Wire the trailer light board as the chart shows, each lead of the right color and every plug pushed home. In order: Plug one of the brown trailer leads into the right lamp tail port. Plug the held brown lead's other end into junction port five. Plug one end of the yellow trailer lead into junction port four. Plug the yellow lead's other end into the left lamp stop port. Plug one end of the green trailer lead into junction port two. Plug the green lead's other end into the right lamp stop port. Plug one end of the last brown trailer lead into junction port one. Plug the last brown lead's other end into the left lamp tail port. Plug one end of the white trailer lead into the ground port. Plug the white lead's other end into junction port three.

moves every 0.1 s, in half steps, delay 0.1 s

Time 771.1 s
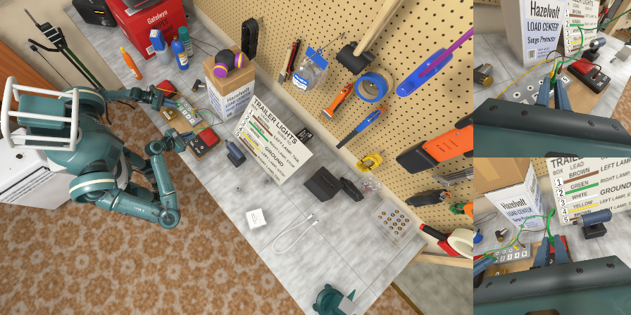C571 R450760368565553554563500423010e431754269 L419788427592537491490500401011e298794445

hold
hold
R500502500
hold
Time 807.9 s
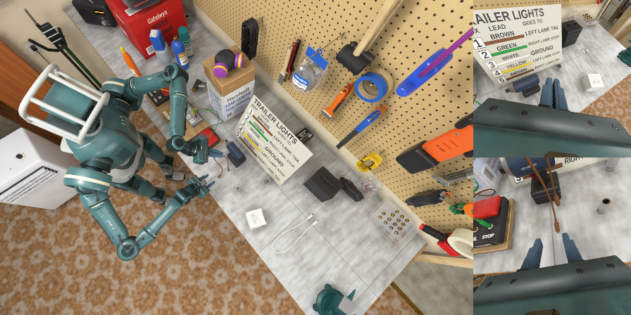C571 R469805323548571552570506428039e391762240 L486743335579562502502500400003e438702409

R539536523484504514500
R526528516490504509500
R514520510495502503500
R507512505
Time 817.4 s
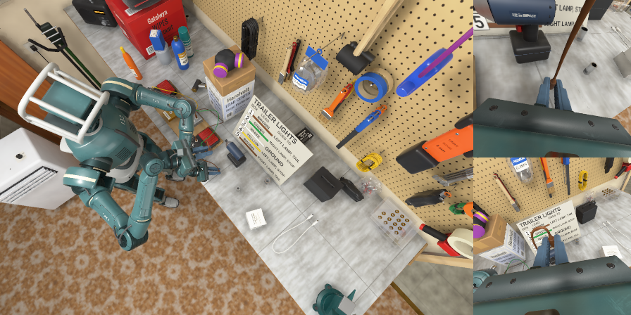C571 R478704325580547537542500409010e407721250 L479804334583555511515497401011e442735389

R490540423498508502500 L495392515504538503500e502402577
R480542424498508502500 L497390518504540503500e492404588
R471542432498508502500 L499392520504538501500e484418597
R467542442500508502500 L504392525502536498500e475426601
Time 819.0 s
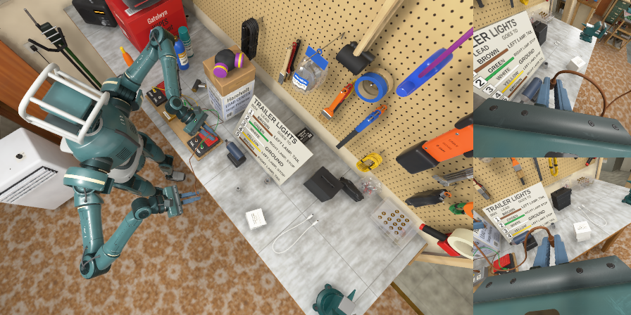C571 R464735289584546528531500405010e369739224 L478736353573554458451500413011e423694449

hold
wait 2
R500498500
hold
hold
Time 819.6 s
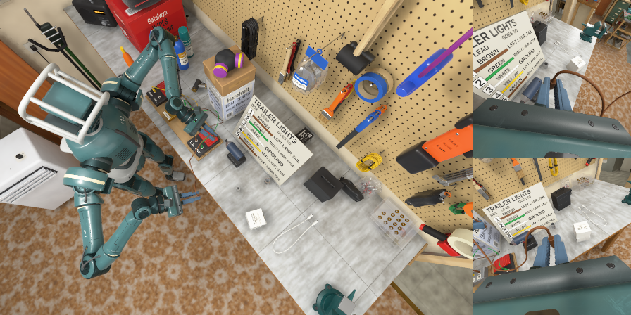C571 R464735289584546528531500405010e369739224 L478736353573554458451500413011e423694449

hold
B499500503
B496502510
B492506520
B488509531
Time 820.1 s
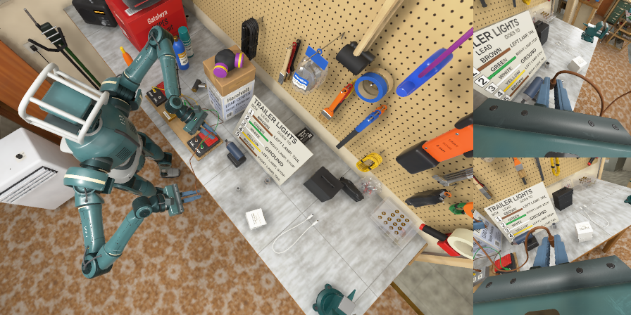C571 R465735291584546529533500406010e370739225 L478736356574554460452500412011e421694450

B485511542
B481512550
R500500500 B478514558
B476516565
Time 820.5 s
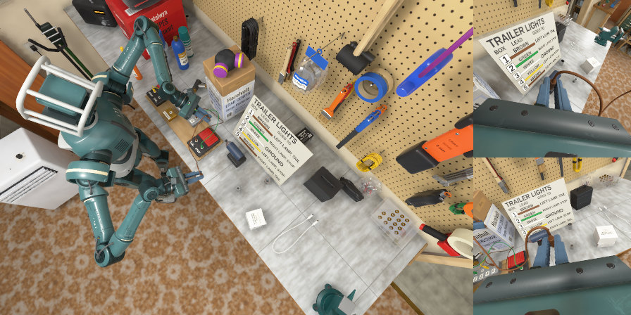C571 R466735314579547540546500411010e380739234 L470736380579554470465500406011e404694464

B473518571
B471519575
B470519577
B470518578
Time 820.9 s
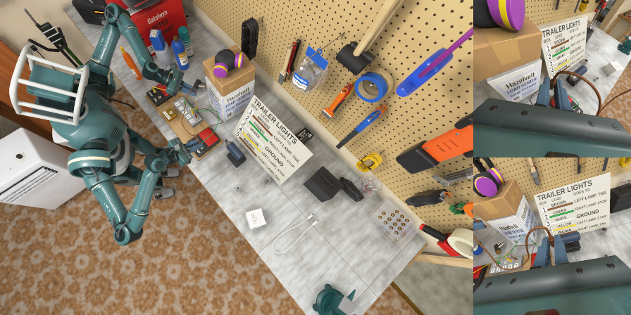C571 R462735351568547557564500423010e395739253 L451736417584554488486500401011e369694483

B471518577
B472518575
B473518572
B475517567
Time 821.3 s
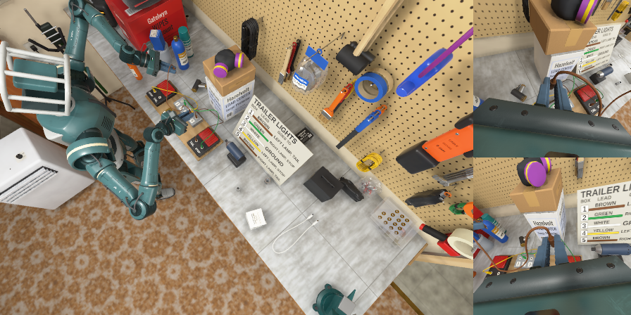C571 R448735388553547571580500440010e406739277 L423736449584554508509500400011e328694494

B477515560
B480513553
B483511545
B487509535
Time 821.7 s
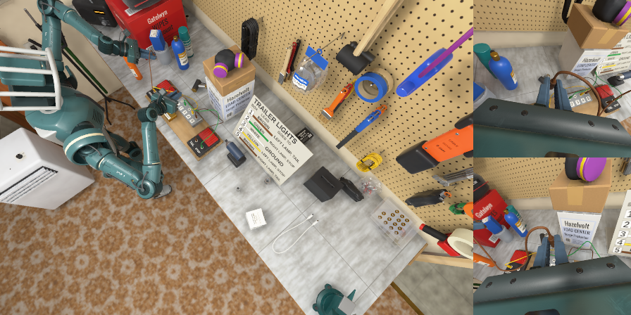C571 R433735413540546579589500455010e411739298 L397736468581554523527500404011e293694496

B491507525
B495504514
hold
hold
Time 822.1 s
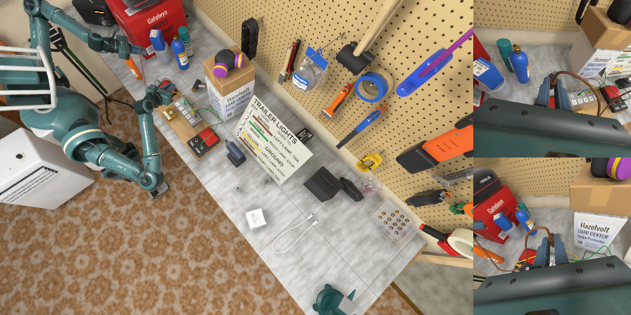C571 R426735421535546582592500461010e412739307 L386736475580554528533500406011e278694495

B500500500
R500502502498506500500 L498496502
R499504504494516497500 L491488503
R499510508491528494500 L489480502500498500500
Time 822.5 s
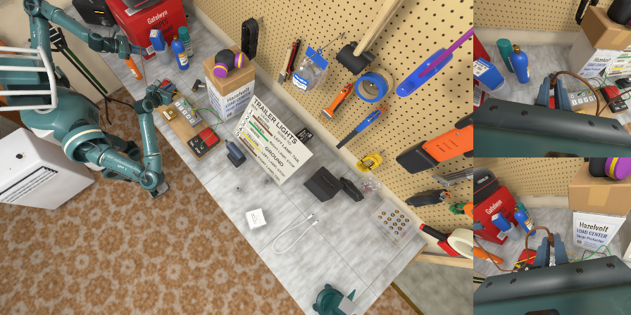C571 R426735421537547580591499458010e412739308 L386735474580554528533500406011e278694495

R500514512487538494500 L485474504
R497514516487544494500 L483466507502496502500
R493514517487546494500 L480462509
R487518518487546496500 L478460511500496502500
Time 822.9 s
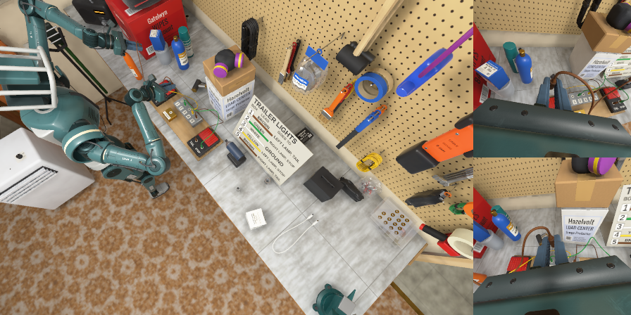C571 R425738424560551561575490435010e417739323 L383729476578554530535501406011e274692494

R480522523484548497500e510466627 L478454513e469488491
R471524530485548495500e497448627 L478452513500498500500
R464526535487546496500e484432621 L477454515502498500500
R457534538488542498500e468404610 L479458515502496500500
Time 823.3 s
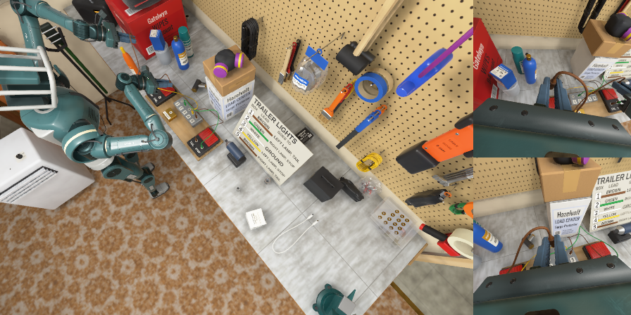C571 R420743430579553531547479414010e419732349 L378719478578555531537501407011e268690493

R453542541488540500500e448392609 L480464513
R448550544492540501500e433414615 L480468511
R443564549496536501500e424448615 L482476511
R447580552502528502500e427476601 L485490504
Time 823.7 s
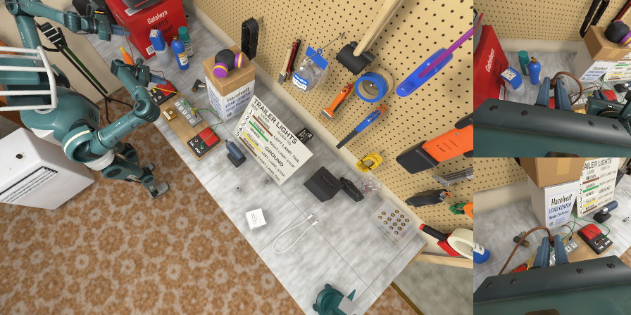C571 R410752439585552501518472406010e409712374 L373712481577555533538502408011e262689492

R458594548512514502500e441498577 L487510492500502502500
R479602539520498501500e472522544 L489528478
R505604529529480499500 L490546464498504500500
R523594520531470497500 L491554458
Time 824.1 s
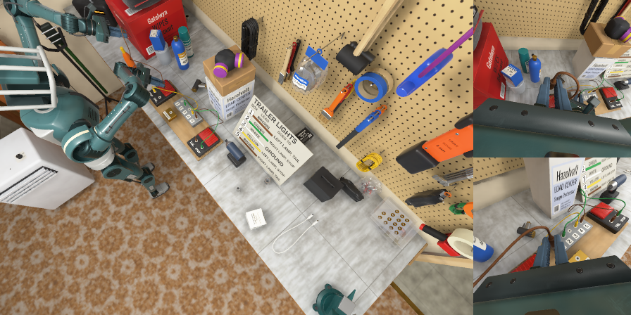C571 R404773449585552501512482402010e396711392 L370715478577555532537502407011e260690493

R529576509527468496500 L491552458498504500500
R526554504519474497500 L492544462498504500500
R520538503510484500500 L491532468498504500500
R514524502506492499500 L493520479
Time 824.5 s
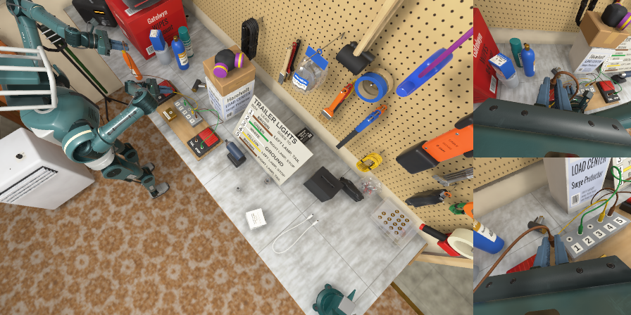C571 R410788451584547527532498405010e403719388 L368726469578555529535500406011e261692494

L497510491500502500500
hold
R500500500 L498500500
hold
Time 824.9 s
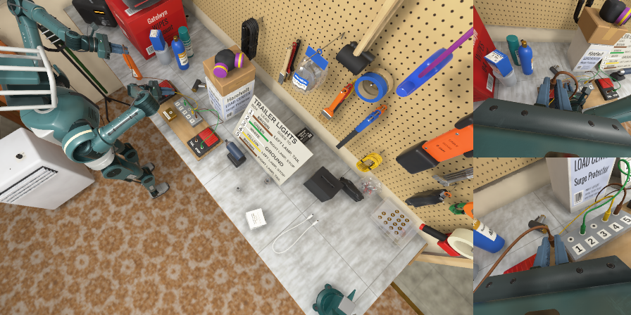C571 R411790451583547530534500406010e404721386 L368727468579555528533500406011e262692494

hold
R509504493500498500500
R521510485
R532516477e514494478
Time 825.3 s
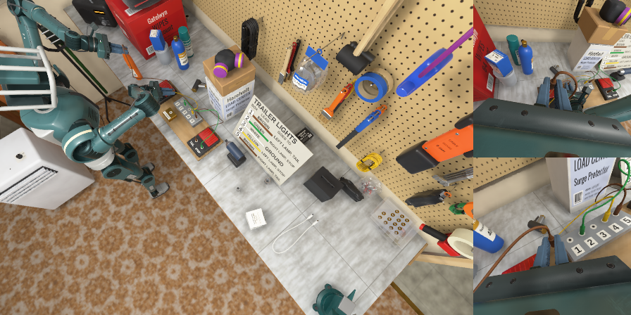C571 R411790450583547530534500406010e405721386 L367727468579555528533500406011e262692494

R537518474e516498474
R534516475
R530514479
R518512487
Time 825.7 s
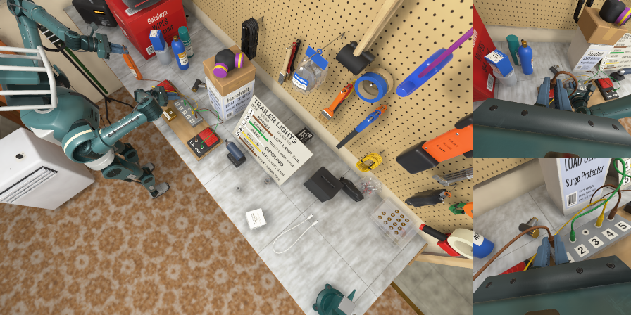C571 R420794444583547531535500406010e408721380 L367727468579555528533500406011e262692494

R509512493
hold
hold
hold
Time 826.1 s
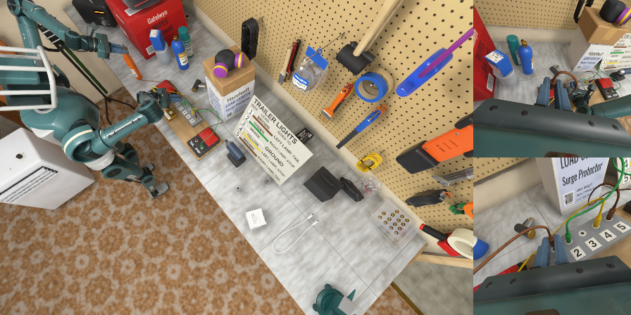C571 R422796443583547531535500406010e409723378 L367727468579555528533500406011e262692494

R500500500
R500502500
R500506500
R500508502
R500510502
R500512500
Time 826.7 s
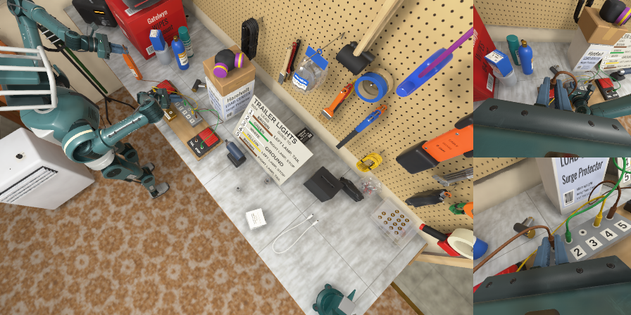C571 R422797443583547531535500406010e409723379 L367727468579555528533500406011e262692494

R500512500
R500512500
R500516498
R502518498
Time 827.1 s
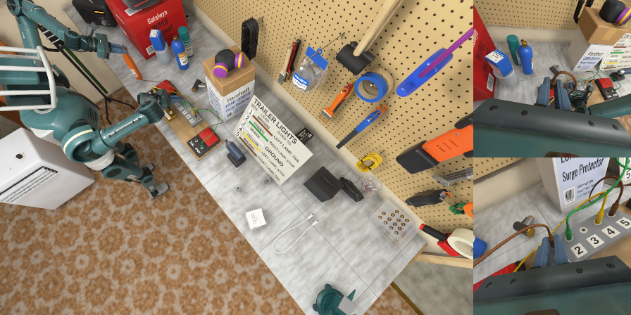C571 R421799443583546531535500406010e409725379 L367727467579555528534500406011e262692494

R502520498
R502522498
R502520498
hold
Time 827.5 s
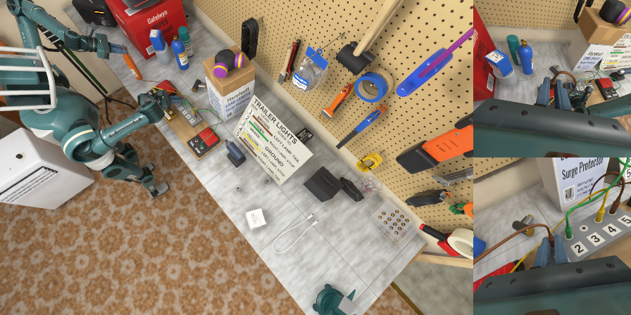C571 R421800443584545531535500406010e409727380 L367727467579555528533500406011e262692494

hold
R502506498500500502500
R500498500500500500500e498490502
R500496500
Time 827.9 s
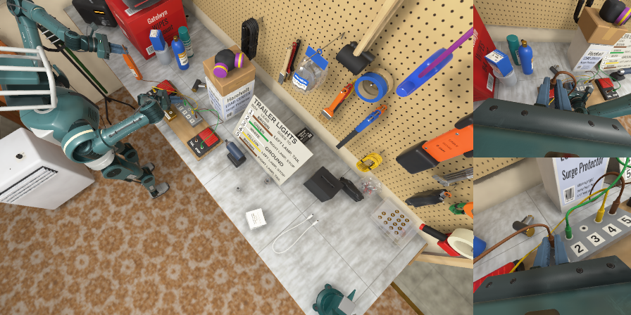C571 R421800443584545532535501406010e409727380 L367727468579555528533500406011e262692494

L500498500
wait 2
R500500500500500500500
hold
L500502500
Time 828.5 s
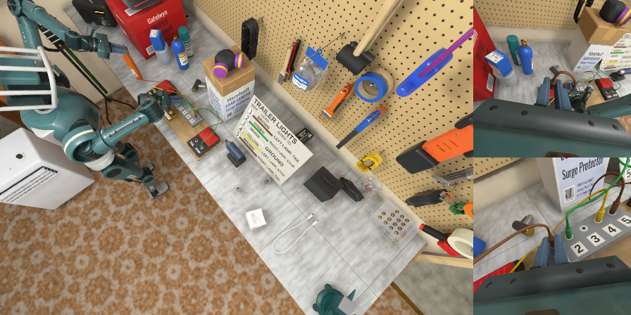C571 R421800443584545531535500406010e409726380 L368727468579555528533500406011e262692494

L500502500
R500500500500500500514
R500500500500500500512
hold
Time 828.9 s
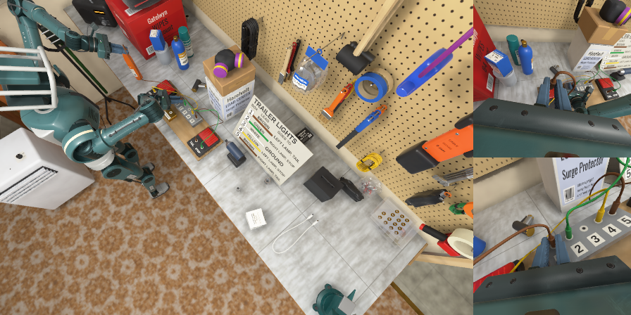C571 R421800443584545531535500406018e409726380 L368728468579555528533500406011e262692494

hold
R498500500
R485486495498498500500 L502504498
R467466491496496501500 L507510497
R454450486489484508500 L511530494498498498500
